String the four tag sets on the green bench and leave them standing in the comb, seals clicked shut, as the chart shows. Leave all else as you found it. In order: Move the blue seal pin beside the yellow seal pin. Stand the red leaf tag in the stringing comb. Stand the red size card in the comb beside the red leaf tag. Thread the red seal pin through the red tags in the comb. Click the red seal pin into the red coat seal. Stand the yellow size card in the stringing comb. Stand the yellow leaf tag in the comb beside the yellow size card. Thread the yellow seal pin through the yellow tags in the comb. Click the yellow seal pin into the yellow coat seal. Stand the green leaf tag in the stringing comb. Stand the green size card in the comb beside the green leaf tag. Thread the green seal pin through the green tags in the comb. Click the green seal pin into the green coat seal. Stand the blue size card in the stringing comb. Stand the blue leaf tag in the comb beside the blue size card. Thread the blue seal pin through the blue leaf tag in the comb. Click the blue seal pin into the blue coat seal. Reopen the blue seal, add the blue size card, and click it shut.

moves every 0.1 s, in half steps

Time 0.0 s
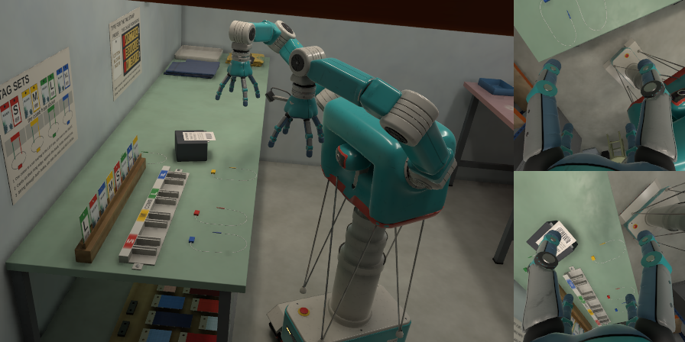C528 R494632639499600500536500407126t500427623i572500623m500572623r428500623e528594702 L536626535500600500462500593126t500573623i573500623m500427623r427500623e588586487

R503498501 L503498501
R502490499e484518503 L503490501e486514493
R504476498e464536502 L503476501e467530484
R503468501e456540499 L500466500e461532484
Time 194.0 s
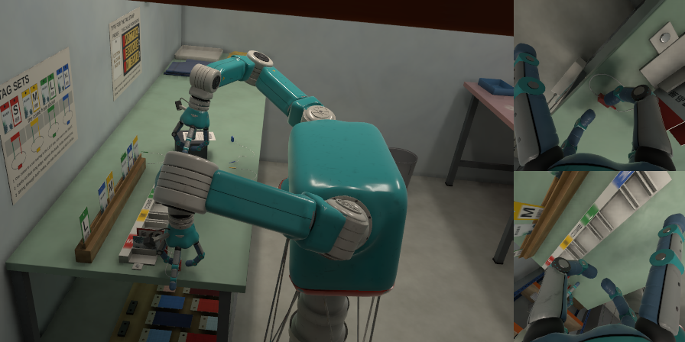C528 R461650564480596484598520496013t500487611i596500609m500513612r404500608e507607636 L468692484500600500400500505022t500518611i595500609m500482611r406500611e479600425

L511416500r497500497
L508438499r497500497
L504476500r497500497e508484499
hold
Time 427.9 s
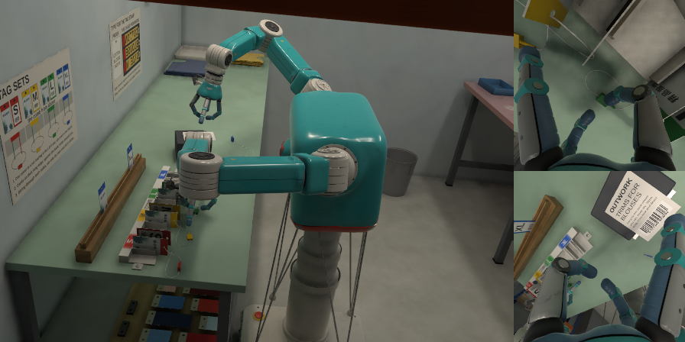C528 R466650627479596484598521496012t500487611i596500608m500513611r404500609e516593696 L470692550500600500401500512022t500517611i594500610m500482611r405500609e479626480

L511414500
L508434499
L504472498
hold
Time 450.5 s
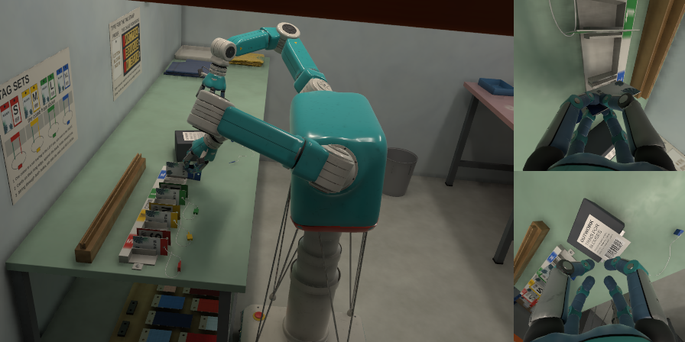C528 R467650652478596483598521495024t500481623i519500623m500519623r481500623e533596708 L458681590445582515434468433001t500508622i507500622m500494623r494500623e481604518

hold
R503498501
hold
L500498500497500499500i486499491m499517489r518499488
R502498499 L499500498493502494500
L499504498492502492500
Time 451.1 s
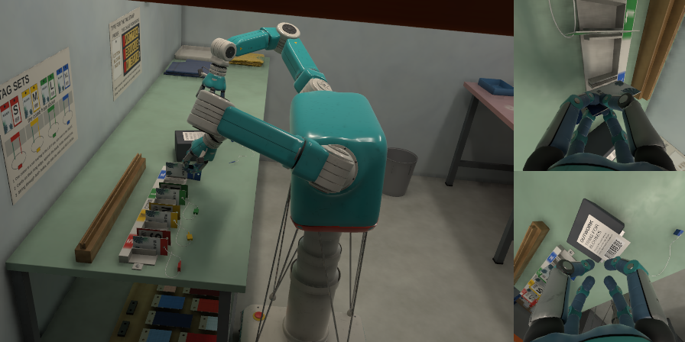C528 R467651652478596483598521495024t500481623i519500623m500519623r481500623e534596708 L457681590447584513433467434001t500508622i507500622m500494623r494500623e481604519

L501510497494500496500
L502516499497500499500
L502518499
L500518500
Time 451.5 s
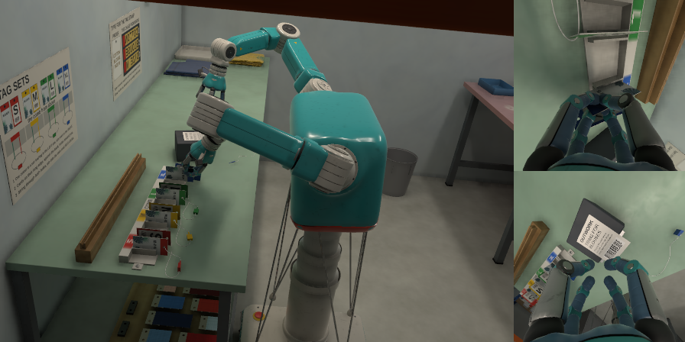C528 R467651652478596483598521495024t500481623i519500623m500519623r481500623e533596708 L457685590449585511432467435001t500508622i507500622m500494623r494500623e480607520

L500514500
L502508499t500493496i486499492m499517489r518499488
hold
Li487499492m499517489r518499488
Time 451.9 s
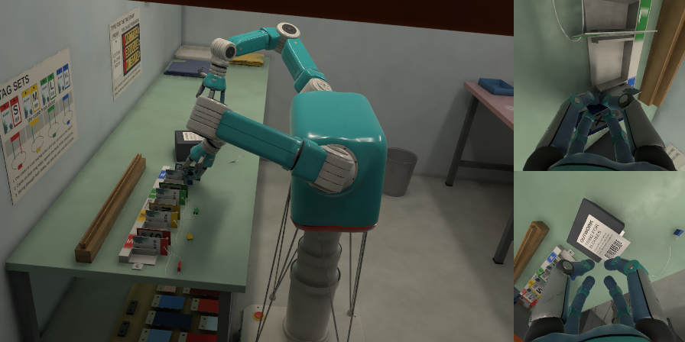C528 R467651652478596483598521495024t500481623i519500623m500519623r481500623e533596708 L457687590449585511432467435001t500508622i507500622m500494623r494500623e480608520

Li486499492m499517489r518499488
Li486499492m499517489r518499488
Lt500496498i492499496m499510495r511499494
Lt500499500i499500500m500501500r501500500
Lt500501500i501500500m500499500r499500500
Lt500503499i503500499m500498499r498500499
Lt500504499i503500499m500497499r497500499
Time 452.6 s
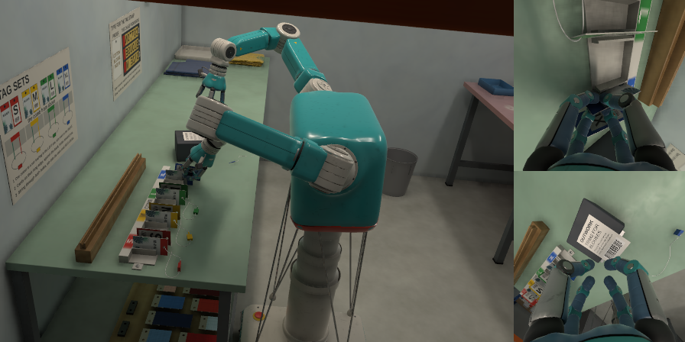C528 R467651652478596483598521495024t500481623i519500623m500519623r481500623e533596708 L457687590449585511432467435005t500510622i509500623m500491624r492500623e480608520

Lt500508500i508500499m500491499r491500499
Lt500510501i509500500m500488499r490500500
Lt500506501i507500501m500491500
Lt500502501m500496501
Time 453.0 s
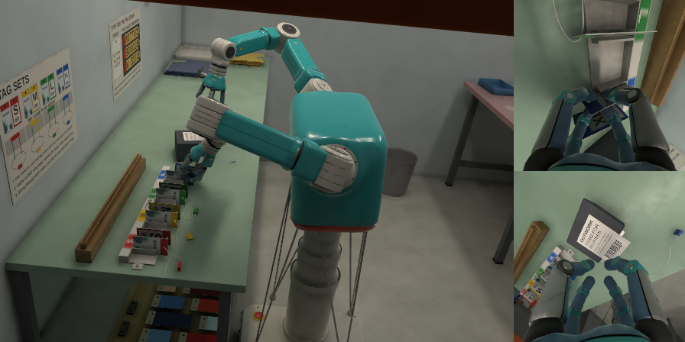C528 R467651652478596483598521495024t500481623i519500623m500519623r481500623e533596708 L457687590449585511432467435021t500518622i516500622m500484622r484500622e480608520

Li502500501m500499501r498500501
L503490501
L506478500e505484502
L508464494499504498500e507472491
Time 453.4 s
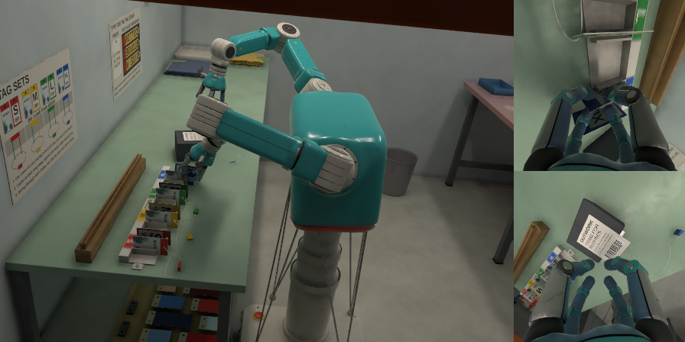C528 R467651652478596483598521495024t500481623i519500623m500519623r481500623e533596708 L458685590448585511432467435024t500519623i518500623m500481623r481500623e480607520

L511448485497510497500e507462471
L508438462493520494500e507456440
L506436426489534489500e510454400
L505434398487546486500
